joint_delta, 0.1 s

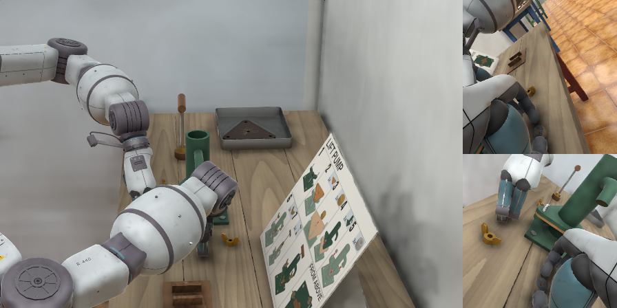R joints 101 41 -68 96 97 -66 -43, 745 -59 -1, 1 4 -100, 3 100 4, 14, tips 24 34 133, 26 83 135, 9 54 93. L joints 107 55 -83 124 77 -50 -10, 611 65 0, 11 -1 -99, -23 97 -4, 14, tips 24 -34 133, 26 -83 135, 8 -55 93. Torso joints 283. Base. Camera 671 -1567 944, 8 90 -43, 100 -9 1

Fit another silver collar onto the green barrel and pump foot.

R499499499501499501501493t500505500i500495500m499500500 L499500500499499501500493t500495500i501505500m500500500 B500500500
